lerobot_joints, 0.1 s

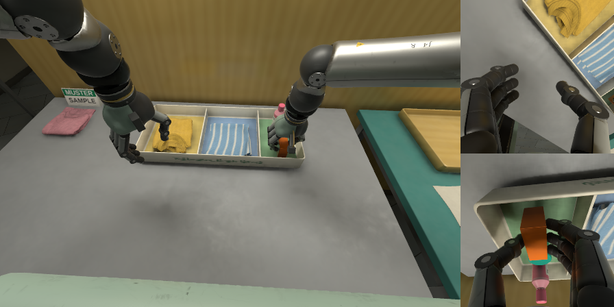R joints 111 31 -117 106 -67 0 75, 568 -150 69, 23 0 -97, 1 100 0, 26, tips 0 -24 145, 23 20 146, 0 20 146, -23 21 146. L joints 141 46 -120 130 -74 26 -58, 426 217 205, 9 0 -100, 66 -75 6, 58, tips 0 39 145, 23 -36 147, 0 -37 147, -23 -36 147. Torso joints 662. Base. Head 3 52. Camera 130 4 561, 61 3 -79, 5 -100 0
{"right_j1.pos": 111.4, "right_j2.pos": 30.6, "right_j3.pos": -116.6, "right_j4.pos": 106.3, "right_j5.pos": -66.5, "right_j6.pos": 0.2, "right_j7.pos": 74.9, "right_grip.pos": 21, "right_thumb_x.pos": 0.0, "right_thumb_y.pos": -24.2, "right_thumb_z.pos": 144.8, "right_index_x.pos": 23.0, "right_index_y.pos": 19.7, "right_index_z.pos": 146.4, "right_middle_x.pos": 0.0, "right_middle_y.pos": 20.0, "right_middle_z.pos": 146.5, "right_ring_x.pos": -23.0, "right_ring_y.pos": 20.9, "right_ring_z.pos": 146.1, "left_j1.pos": 141.3, "left_j2.pos": 45.6, "left_j3.pos": -120.0, "left_j4.pos": 130.5, "left_j5.pos": -73.6, "left_j6.pos": 26.2, "left_j7.pos": -58.4, "left_grip.pos": 46, "left_thumb_x.pos": 0.0, "left_thumb_y.pos": 38.6, "left_thumb_z.pos": 145.0, "left_index_x.pos": 23.0, "left_index_y.pos": -36.0, "left_index_z.pos": 146.7, "left_middle_x.pos": 0.0, "left_middle_y.pos": -36.7, "left_middle_z.pos": 147.0, "left_ring_x.pos": -23.0, "left_ring_y.pos": -36.2, "left_ring_z.pos": 146.8, "t1.pos": 661.6, "forward.pos": 0.0, "left.pos": 0.0, "turn_left.pos": 0.0, "pan.pos": 2.9, "tilt.pos": 52.0}

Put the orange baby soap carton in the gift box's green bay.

{"right_j1.pos": 111.3, "right_j2.pos": 30.2, "right_j3.pos": -118.1, "right_j4.pos": 106.3, "right_j5.pos": -64.8, "right_j6.pos": -0.5, "right_j7.pos": 75.2, "right_grip.pos": 9, "right_thumb_x.pos": 0.0, "right_thumb_y.pos": -18.2, "right_thumb_z.pos": 142.9, "right_index_x.pos": 23.0, "right_index_y.pos": 16.9, "right_index_z.pos": 145.5, "right_middle_x.pos": 0.0, "right_middle_y.pos": 16.2, "right_middle_z.pos": 145.5, "right_ring_x.pos": -23.0, "right_ring_y.pos": 19.1, "right_ring_z.pos": 145.5, "left_j1.pos": 141.4, "left_j2.pos": 45.6, "left_j3.pos": -119.9, "left_j4.pos": 130.4, "left_j5.pos": -73.7, "left_j6.pos": 26.5, "left_j7.pos": -58.4, "left_grip.pos": 45, "left_thumb_x.pos": 0.0, "left_thumb_y.pos": 38.6, "left_thumb_z.pos": 145.0, "left_index_x.pos": 23.0, "left_index_y.pos": -36.1, "left_index_z.pos": 146.7, "left_middle_x.pos": 0.0, "left_middle_y.pos": -36.9, "left_middle_z.pos": 146.9, "left_ring_x.pos": -23.0, "left_ring_y.pos": -36.3, "left_ring_z.pos": 146.7, "t1.pos": 660.2, "forward.pos": 0.1, "left.pos": 0.0, "turn_left.pos": 0.0, "pan.pos": 3.0, "tilt.pos": 52.0}
